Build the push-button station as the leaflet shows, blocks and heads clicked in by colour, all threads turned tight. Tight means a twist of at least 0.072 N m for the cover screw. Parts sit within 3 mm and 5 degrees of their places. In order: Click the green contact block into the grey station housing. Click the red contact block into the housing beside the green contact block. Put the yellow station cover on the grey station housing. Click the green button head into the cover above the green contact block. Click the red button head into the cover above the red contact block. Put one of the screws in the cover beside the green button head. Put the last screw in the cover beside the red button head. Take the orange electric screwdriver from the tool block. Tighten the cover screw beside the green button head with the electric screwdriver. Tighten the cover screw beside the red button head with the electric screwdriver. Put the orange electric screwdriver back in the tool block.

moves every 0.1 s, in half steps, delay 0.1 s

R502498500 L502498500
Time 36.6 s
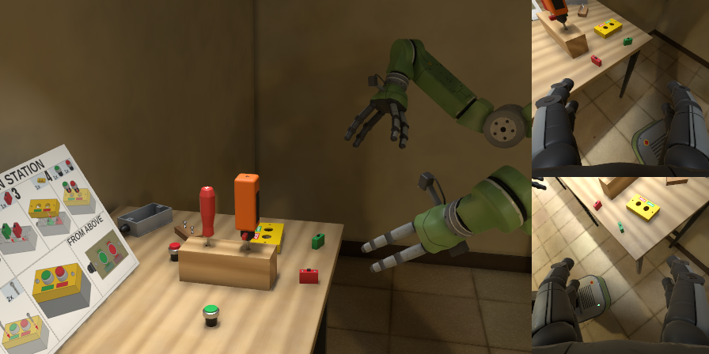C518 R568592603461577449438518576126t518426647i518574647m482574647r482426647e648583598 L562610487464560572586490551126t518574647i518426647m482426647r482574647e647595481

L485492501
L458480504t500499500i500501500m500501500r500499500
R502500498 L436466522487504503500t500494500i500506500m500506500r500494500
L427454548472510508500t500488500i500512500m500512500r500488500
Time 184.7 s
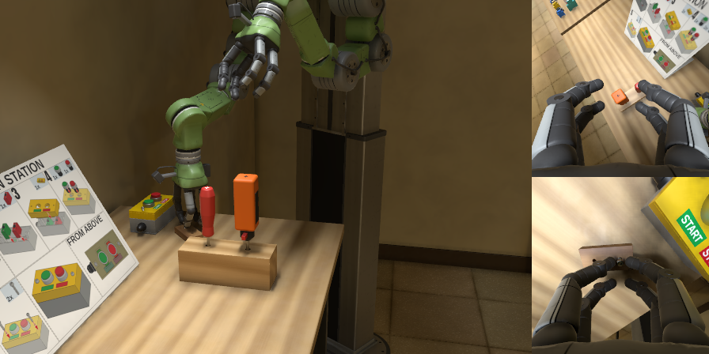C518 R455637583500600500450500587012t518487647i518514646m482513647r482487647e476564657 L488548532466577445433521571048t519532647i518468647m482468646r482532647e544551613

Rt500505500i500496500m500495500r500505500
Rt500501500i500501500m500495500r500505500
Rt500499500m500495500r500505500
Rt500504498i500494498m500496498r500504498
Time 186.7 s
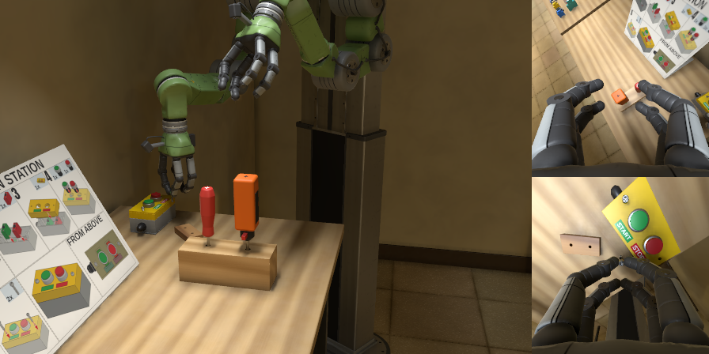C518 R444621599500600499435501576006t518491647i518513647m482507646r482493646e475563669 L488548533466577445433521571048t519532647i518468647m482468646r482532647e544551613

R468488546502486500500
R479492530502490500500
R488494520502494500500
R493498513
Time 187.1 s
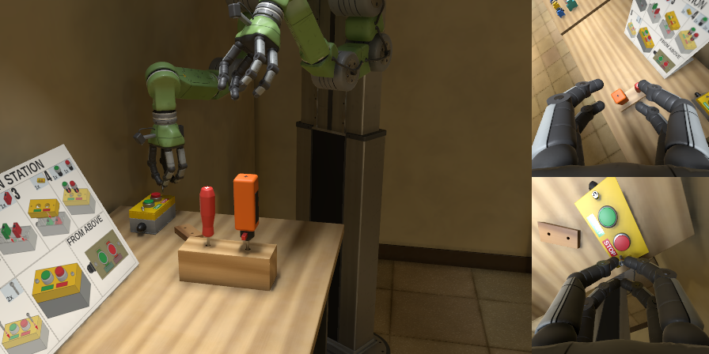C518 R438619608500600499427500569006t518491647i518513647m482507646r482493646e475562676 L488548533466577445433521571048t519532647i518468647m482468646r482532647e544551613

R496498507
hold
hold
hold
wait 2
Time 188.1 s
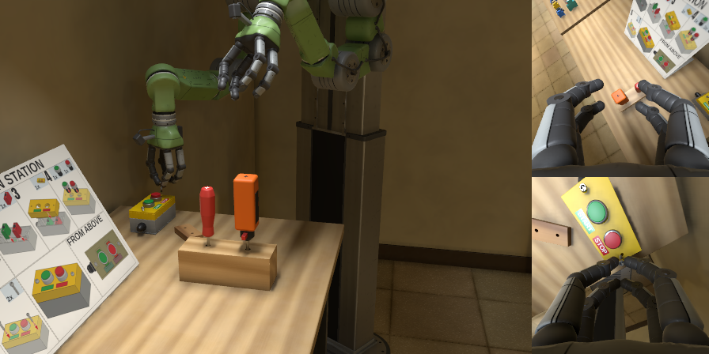C518 R436621611498600501427497568006t518491647i518513647m482507646r482493646e475563678 L488548533466577445433521571048t519532647i518468647m482468646r482532647e544551613

R500504502
hold
R502502502
hold
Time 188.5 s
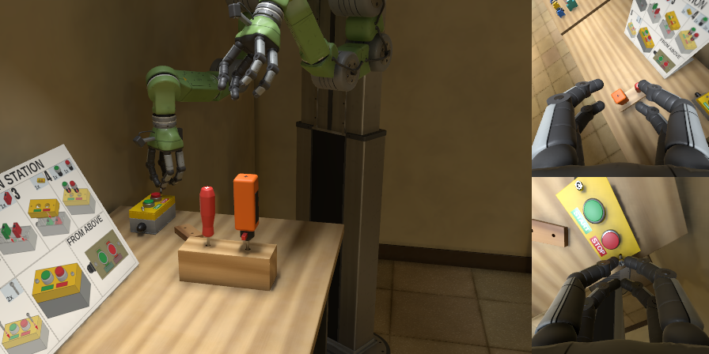C518 R436622612497600502427497568005t518491647i518512647m482507646r482493646e475563678 L488548533466577445433521571048t519532647i518468647m482468646r482532647e544551613

hold
hold
R502502502
R500508502
R500510502
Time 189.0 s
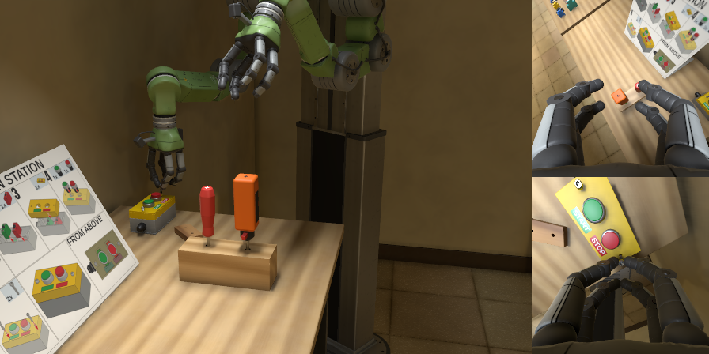C518 R436622612497600502427497568005t518491647i518512647m482507646r482493646e476563678 L488548533466577445433521571048t519532647i518468647m482468646r482532647e544551613

R500512502
R502516502
R502516502t500502499i500495498m500498499r500502499
R502510502t500501500i500498500m500499500r500501500
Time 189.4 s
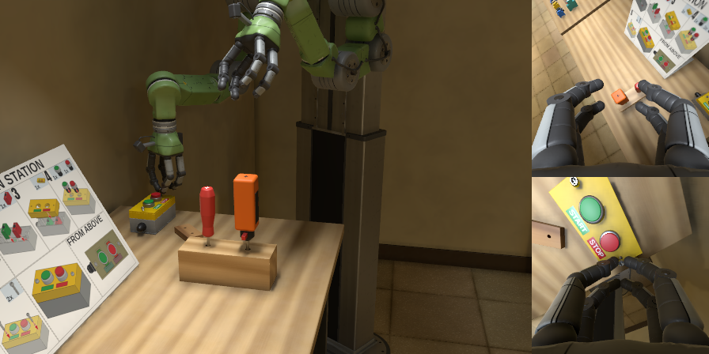C518 R436626612497600502427497568005t518491647i518512647m482507646r482493646e476564678 L488548533466577445433521571048t519532647i518468647m482468646r482532647e544551613

Rt500499500i500501500m500501500r500499500
Rt500499500i500502500m500502500
Rt500498500i500502500m500502500r500498500
Rt500497500i500503500m500503500r500497500
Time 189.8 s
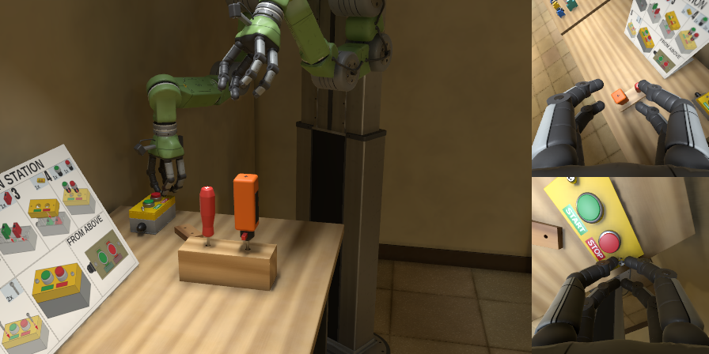C518 R436627612497600502427497568008t518490647i518514647m482508646r482492646e476565678 L488548533466577445433521571048t519532647i518468647m482468646r482532647e544551613

Rt500493500i500505500m500506500r500493500
Rt500493499m500508500r500492500
Ri500501499
hold
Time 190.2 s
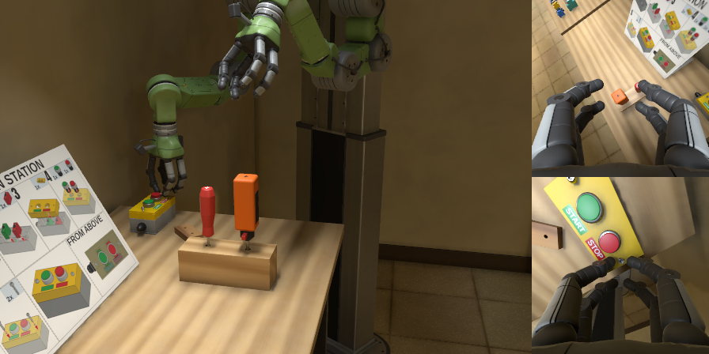C518 R436627612497600502427497568018t518484647i518518647m482513646r482487646e476565678 L488548533466577445433521571048t519532647i518468647m482468646r482532647e544551613

Rt500500501
Rt500501500
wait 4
R500480502
R500456500t500497500i500503500m500503500r500496500
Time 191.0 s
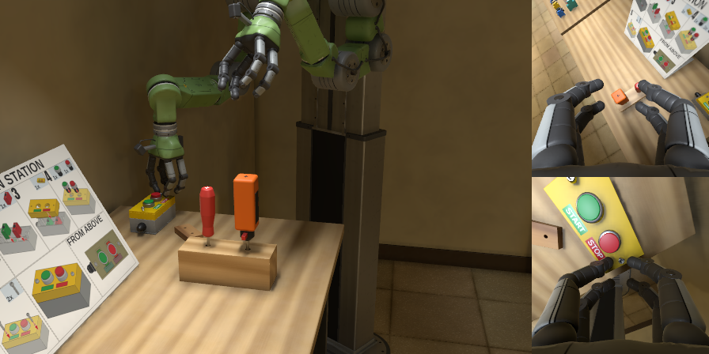C518 R436627612497600502427497568018t518483646i518517646m482517646r482484646e476565678 L488548533466577445433521571048t519532647i518468647m482468646r482532647e544551613

R500432492491498504500t500491500i500509500m500509500r500491500
R500418482481498510500t500486500i500514500m500514500r500486500
R499420465467496520500t500488500i500512500m500513500r500487500
R500428451454494525500
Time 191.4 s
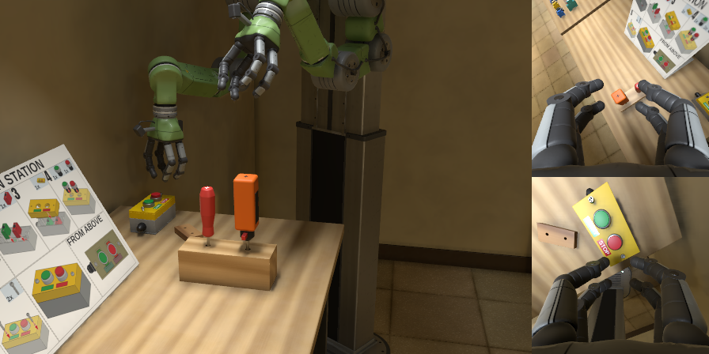C518 R436614609493600495426499568033t518475646i518524647m482524646r482476646e477562680 L488548532466577445433521571048t519532647i518468647m482468646r482532647e544551613

R500434443445494527500
R497438444447496528500
R499448455456498524500
R501462467466498515500
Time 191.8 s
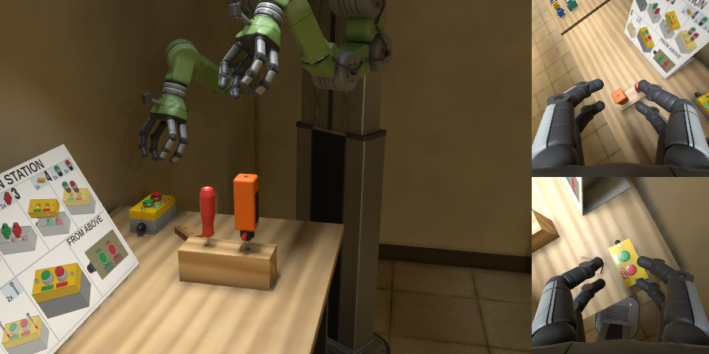C518 R434598596474588459423507564048t518468646i518532647m482532646r482468646e482567688 L488548533466577445433521571048t519532647i518468647m482468646r482532647e544551613

R499482484482500509500
R501494496493500503500
hold
hold
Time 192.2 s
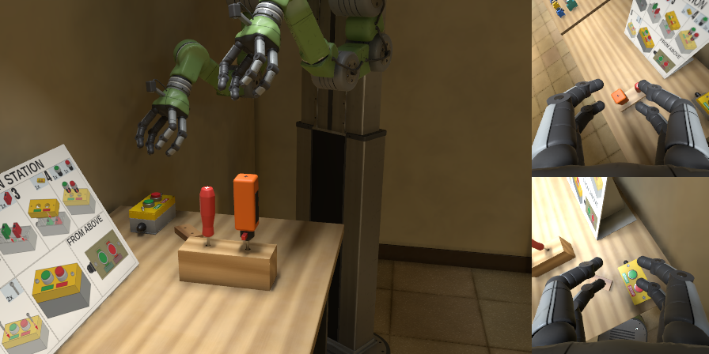C518 R434593591468578446422511562048t518468646i518532647m482532646r482468646e484570691 L488548533466577445433521571048t519532647i518468647m482468646r482532647e544551613

hold
hold
B500503501
B499511506
B498523512
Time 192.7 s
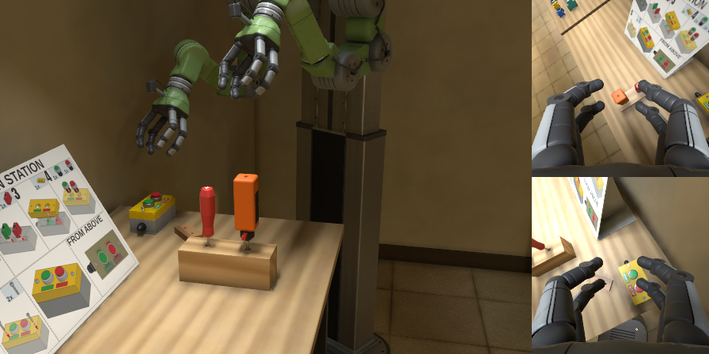C518 R434593591469578446422511562048t518468646i518532647m482532646r482468646e485570691 L488548533467577445433522571048t519532647i518468647m482468646r482532647e544551613

R507498495 L509500496500500500500 B497535518
B496544522
B495550526
B495553527
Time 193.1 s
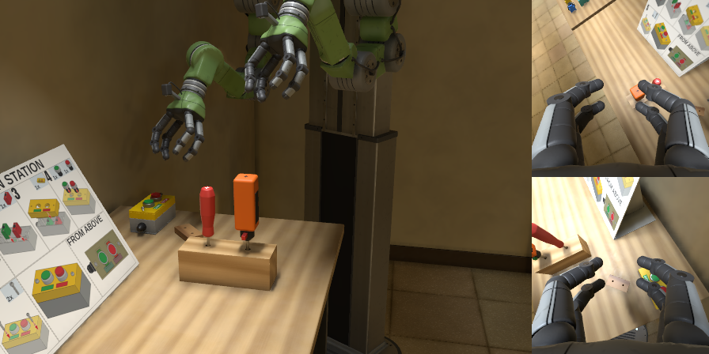C518 R449593577472578444419512557048t518468646i518532647m482532646r482468646e495570679 L506547522470577443430522567048t519532647i518468647m482468646r482532647e558551604

B495552527
B495548525
B496542523
B497535518
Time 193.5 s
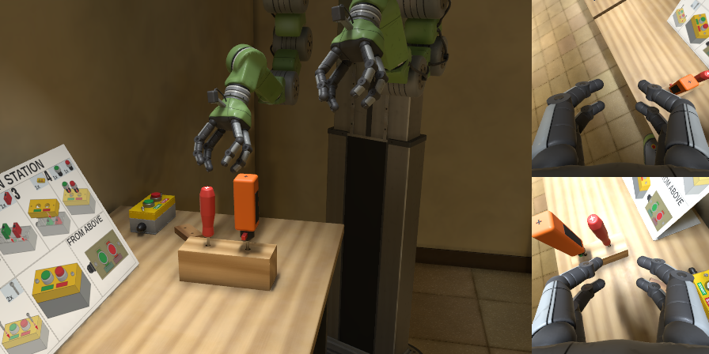C518 R477593554476578443415511551048t518468646i518532647m482532646r482468646e513570661 L538548503474577441424521562048t519532647i518468647m482468646r482532647e582551591

B498524513
B499512507
hold
hold
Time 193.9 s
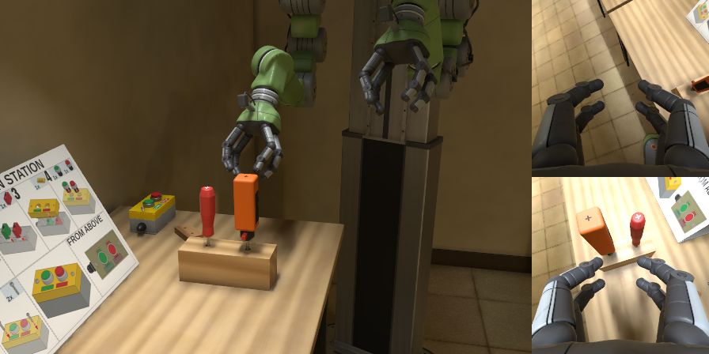C518 R491593545478578442412511547048t518468646i518532647m482532646r482468646e522570653 L555548496476577440422521558048t519532647i518468647m482468646r482532647e594551586

hold
hold
hold
hold
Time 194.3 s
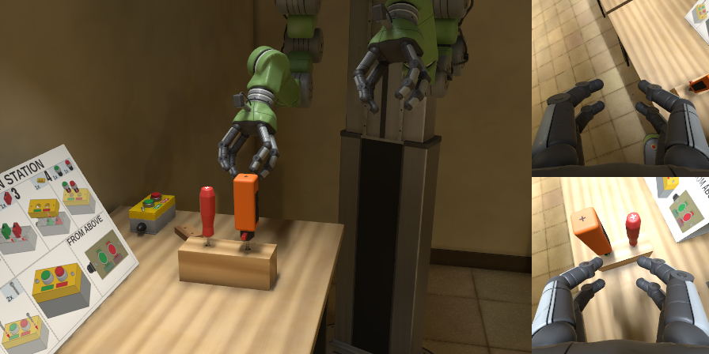C518 R489593546479578441413512547048t518468646i518532647m482532646r482468646e522570653 L552547498477577440422522558048t519532647i518468647m482468646r482532647e594551586

hold
hold
hold
R498496502500500498500
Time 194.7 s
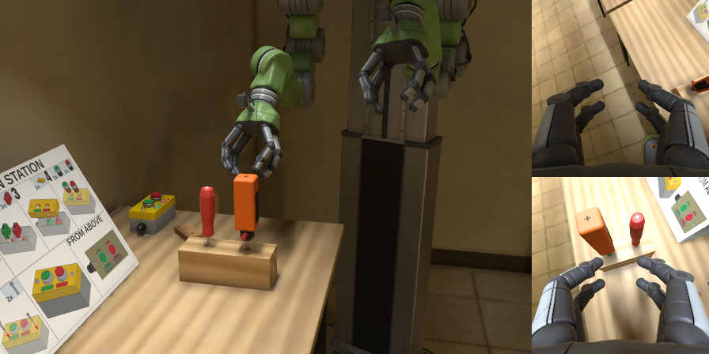C518 R490593545478578441412511547048t518468646i518532647m482532646r482468646e522570653 L554548497477577440422522558048t519532647i518468647m482468646r482532647e594551586

R498476491507506493500
R501452478515512489500
R502430462522516482500
R502422451529520477500
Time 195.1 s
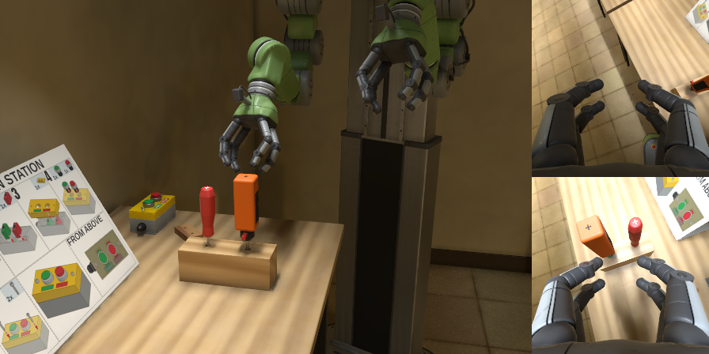C518 R490588543480582447415513552048t518468646i518532647m482532646r482468646e520566645 L553547497477577440422522558048t519532647i518468647m482468646r482532647e594551586

R501434447534526474500
R501458445536530475500
R501490447538532475500
R500510449535532479500
